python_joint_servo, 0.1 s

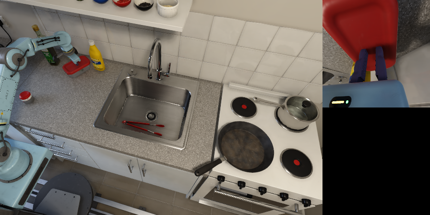R joints -6 57 -14 61 -5 68 5, 741 -2 989, 9 0 -100, 53 85 5, 18. Torso joints 590. Base. Camera -79 -763 1918, 54 12 -83, 23 -97 1
arm.servo_j([-0.108, 0.991, -0.244, 1.071, -0.081, 1.188, 0.095])
arm.gripper.move(0.018)
torso.move(0.590)
base.move(0.000, 0.000, 0.000)

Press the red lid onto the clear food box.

arm.servo_j([-0.106, 1.004, -0.242, 1.069, -0.076, 1.178, 0.097])
